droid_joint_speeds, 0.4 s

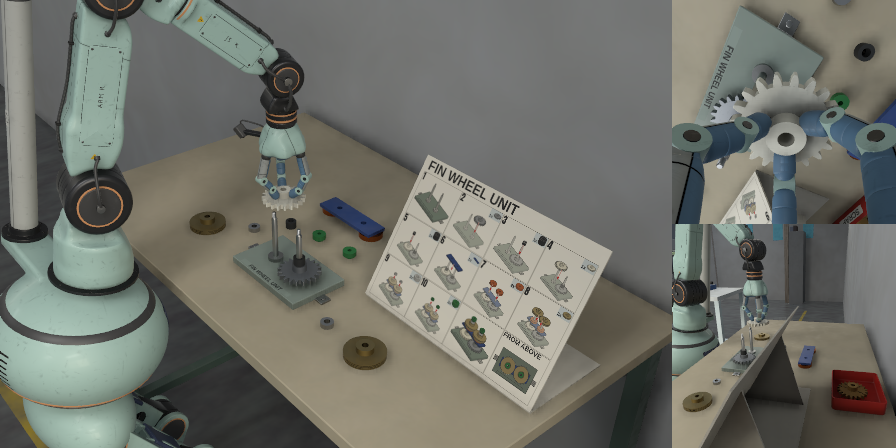R joints 15 -2 125 4 49 -18, 324 -85 1016, 0 1 -100, 100 0 0, 24, tips 0 -19 146, 19 11 146, -16 10 145. Torso joints 254. Base. Camera -530 -1317 1883, 53 66 -54, 78 -62 1

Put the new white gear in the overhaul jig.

[0.10, -0.13, 0.18, 0.02, -0.05, -0.12, 0.94, 0.000, 0.000, 0.000, 0.000, 0.000, 0.000, 0.000, 0.000, 0.000, 0.000, 0.000, 0.000, 0.000]
